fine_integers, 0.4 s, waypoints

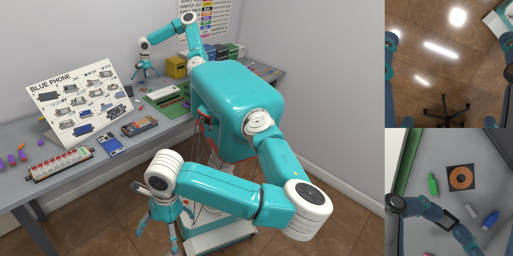R 268 -606 82, 1 1 -100, 0 -100 -1, 18, tips 0 -17 110, 88 0 115, 0 15 112, -88 0 114. L 423 413 155, 0 0 -100, 0 -100 0, 126, tips 0 73 123, 73 0 123, 0 -73 123, -73 0 123. Base. Camera 500 718 729, -31 -72 -62, -93 36 6
26756,-60592,8250,-31362,-12,-198,1796,0,-1669,11039,8812,0,11453,0,1467,11191,-8839,0,11435,42278,41324,15548,31410,-6,-21,12610,0,7273,12312,7280,0,12308,0,-7278,12309,-7279,0,12309,0,0,0

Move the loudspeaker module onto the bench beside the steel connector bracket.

23462,-66416,3273,-31407,1288,-116,1436,0,-1554,10972,9034,0,11321,0,1269,11094,-9142,0,11246,42281,41334,15540,31413,-4,-10,12610,0,7273,12312,7281,0,12308,0,-7278,12309,-7279,0,12308,14,-1,4
